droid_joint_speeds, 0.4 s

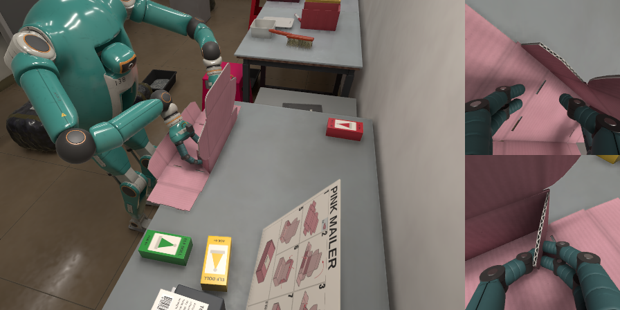R joints 59 49 -65 116 -157 95 9, 500 -206 24, 58 -28 -77, -41 -91 2, 0, tips 0 -10 144, 12 6 144, -12 3 144. L joints 61 43 -51 102 -117 65 8, 506 31 54, 26 -46 -85, 49 -69 53, 49, tips 0 32 146, 12 -32 147, -12 -36 148. Torso joints 468. Base. Camera 823 -827 726, -22 68 -70, 96 28 -3

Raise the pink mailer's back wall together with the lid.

[0.00, 0.00, 0.00, 0.00, 0.00, 0.00, 0.00, 1.00, 0.000, 0.000, 0.000, 0.000, 0.000, 0.000, 0.000, 0.000, 0.000, -0.09, 0.31, 0.15, -0.34, 0.65, -0.04, -0.91, 0.64, 0.000, 0.000, 0.000, 0.000, 0.000, 0.000, 0.000, 0.000, 0.000, 0.000, 0.000, 0.000, 0.000]
